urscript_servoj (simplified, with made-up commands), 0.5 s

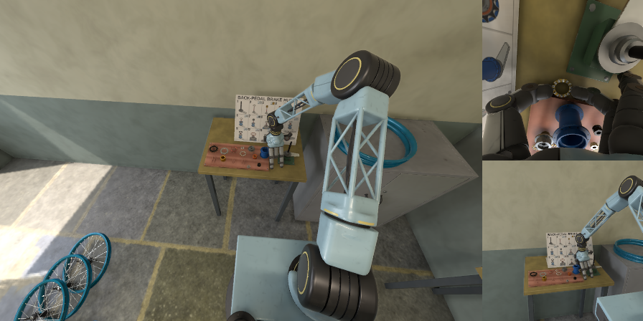R joints 12 54 26 97 140 -38 26, 752 70 2, 1 -5 -100, -98 -20 0, 31, tips 0 -29 158, 30 105 171, 0 25 161, -30 109 168. Torso joints 554. Camera 14 209 868, 61 5 -79, 8 -100 0
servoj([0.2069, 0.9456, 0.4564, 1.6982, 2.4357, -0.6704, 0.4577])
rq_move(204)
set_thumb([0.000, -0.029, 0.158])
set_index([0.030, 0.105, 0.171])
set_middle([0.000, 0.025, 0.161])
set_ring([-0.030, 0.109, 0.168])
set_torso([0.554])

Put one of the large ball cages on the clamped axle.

servoj([0.2940, 0.8225, 0.5542, 1.7535, 2.4564, -0.7447, 0.2678])
rq_move(229)
set_thumb([0.000, -0.025, 0.157])
set_index([0.030, 0.100, 0.174])
set_middle([0.000, 0.019, 0.158])
set_ring([-0.030, 0.101, 0.173])
